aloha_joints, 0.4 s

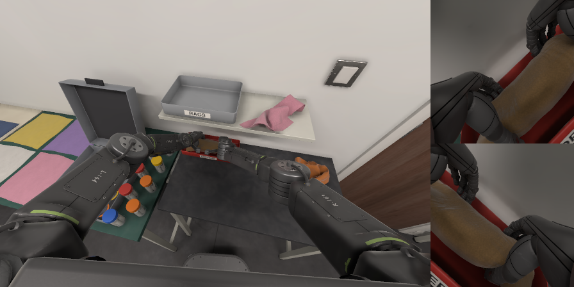R joints 55 -2 -93 37 9 -36 89, 653 5 27, 21 7 -98, 98 -4 21, 51, tips 13 8 104, 17 71 105, 3 71 105, -10 72 102, -23 73 92. L joints 67 12 -128 38 -30 -3 147, 674 119 26, 18 -13 -98, -93 31 -21, 75, tips 12 10 103, 18 -79 106, 3 -78 105, -11 -79 103, -23 -78 90. Torso joints 845. Base. Camera 131 5 709, 63 4 -78, 6 -100 0
[1.176, 0.216, -2.225, 0.672, -0.515, -0.059, 2.569, 0.94, 0.012, 0.010, 0.103, 0.018, -0.079, 0.106, 0.003, -0.078, 0.105, -0.011, -0.079, 0.103, -0.023, -0.078, 0.090, 0.958, -0.027, -1.619, 0.638, 0.162, -0.635, 1.562, 0.63, 0.013, 0.008, 0.104, 0.017, 0.071, 0.105, 0.003, 0.071, 0.105, -0.010, 0.072, 0.102, -0.023, 0.073, 0.092, 0.845, 0.000, 0.000, 0.000]

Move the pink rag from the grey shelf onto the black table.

[1.216, 0.224, -2.283, 0.723, -0.475, -0.083, 2.583, 1.00, 0.012, 0.011, 0.104, 0.018, -0.089, 0.105, 0.003, -0.090, 0.105, -0.011, -0.090, 0.102, -0.024, -0.088, 0.085, 0.967, -0.003, -1.614, 0.689, 0.167, -0.662, 1.557, 0.78, 0.013, 0.000, 0.104, 0.018, 0.079, 0.106, 0.003, 0.078, 0.105, -0.010, 0.079, 0.102, -0.023, 0.079, 0.090, 0.845, 0.000, 0.000, 0.001]
